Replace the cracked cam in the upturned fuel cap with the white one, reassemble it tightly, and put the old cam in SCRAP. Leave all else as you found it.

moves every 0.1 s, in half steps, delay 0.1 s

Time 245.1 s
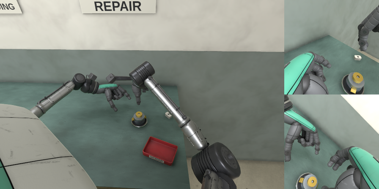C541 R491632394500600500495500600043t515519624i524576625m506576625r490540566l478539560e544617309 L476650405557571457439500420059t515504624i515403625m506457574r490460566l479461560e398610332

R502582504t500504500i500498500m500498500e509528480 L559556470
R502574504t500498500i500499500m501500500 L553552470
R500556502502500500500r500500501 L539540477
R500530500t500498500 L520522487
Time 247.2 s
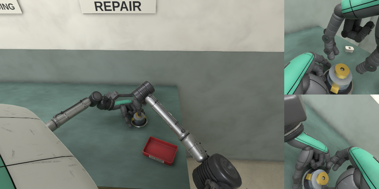C541 R492649394500600500495500600041t515519624i524574626m506575625r490540566l479539559e545623305 L490665397557570457439500420061t515505624i515402625m506457574r490460566l479461560e404618329

L502508498
L500510498
L500510498
L500510500
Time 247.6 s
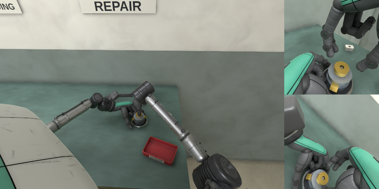C541 R492649394500600500495500600041t515519624i524574626m506575625r490540566l479539559e545623305 L491667397557570457439500420061t516505624i515402625m506457574r490460566l479461560e405619328

L500498500
Lt498500500i499499500
Lt498500500
hold
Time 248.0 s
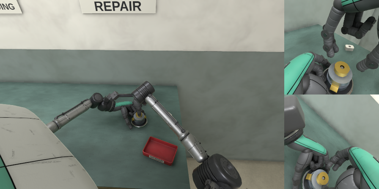C541 R492649394500600500495500600041t515519624i524574626m506575625r490540566l479539559e545623305 L491667397557570457439500420062t516505624i515401625m506457574r490460566l479461560e405618328

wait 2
R500508500i500499500 L502498498
R500518500t500506499i500496499m500497499r500500499 L502496498t499497500i500505500
R500524500t500502500i500498500m500498500 Lt500495500i500507500
R500522500t500505500i500497500m500498500 Lt500495500i500506500
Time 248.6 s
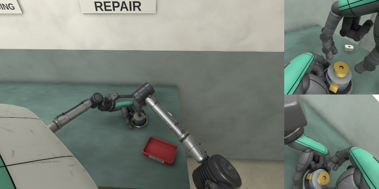C541 R492650394500600500495500600039t515520624i524573625m506574625r490540566l479539559e545623305 L491667396557570457439500420061t515505624i515402625m506457574r490460566l479461560e405619328

R498522500t501510498i499494499m500495499r500500498l500500498 L500498500t500495500i500506500
R498520500t500499500i500501500m501500500r500500501l500500501 Lt500495500i500501501
Rr500500501l500500501 Lt500495500
R500504500t499494501m500502501 Lt500495500
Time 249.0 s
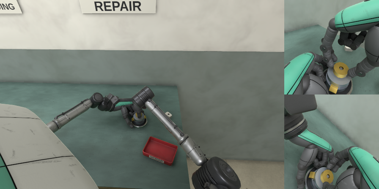C541 R491655395500600500495500600029t516526623i523568625m506570624r490540565l479539558e545625304 L491667397557571457439500420051t515498624i515407625m506457574r490460566l479461560e405618328

R500500500t500497501i500501500 Lt501500500
Rt500499500 Lt501491501i501510501m500500499r500500499l500500499
Lt501481499i501521500m500500497r500500497l501500497
Rt500501500 Lt501473498i501528499
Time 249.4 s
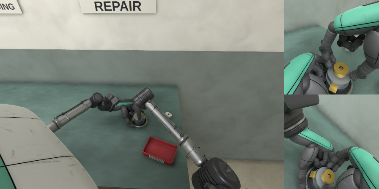C541 R491656395500600500495500600037t515521624i524572625m506572625r490540566l479539560e545625304 L491666397557570457439500420048t515495625i515407626m506457573r490460566l478461559e404618328

Lm500500497r500500497
Lt502473497i502527498m500500497r500500497l501500497
Rt500502500i500499500m500499500 Lt502473497m500500497
R500502498t500504500i500498500m500498500r500500499 Lm500500497r500500497
R500506498t500501500i500499500m500499500r500501500 Lt501473497m500500497r500499497l500500498
